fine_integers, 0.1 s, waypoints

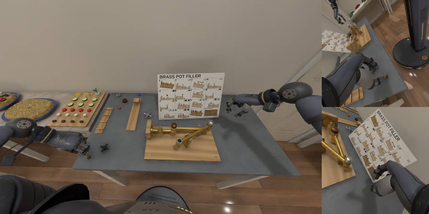R 540 -300 182, 0 0 -100, 71 70 0, 22, tips 15 29 124, 23 66 126, 7 65 125, -10 40 66, -22 39 60. L 255 427 86, 0 0 -100, -18 98 0, 25, tips 15 -27 125, 23 -67 125, 6 -67 125, -10 -40 66, -21 -39 59. Base. Camera 129 13 610, 67 11 -73, 16 -99 0
54005,-30042,18231,-12075,-29001,9,2189,1498,2850,12424,2336,6553,12560,657,6525,12519,-967,3999,6583,-2166,3908,5960,25479,42672,8588,-2810,31250,34,2494,1528,-2709,12452,2339,-6676,12550,614,-6729,12522,-972,-4007,6600,-2149,-3895,5947,0,0,0

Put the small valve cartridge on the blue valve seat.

53970,-30007,18206,-12074,-29003,11,2191,1493,2807,12418,2338,6581,12562,681,6574,12547,-970,3990,6581,-2153,3916,5959,25405,42558,7079,-2898,31245,43,2503,1549,-2754,12451,2340,-6735,12552,612,-6736,12519,-972,-4007,6608,-2134,-3897,5885,7,0,5
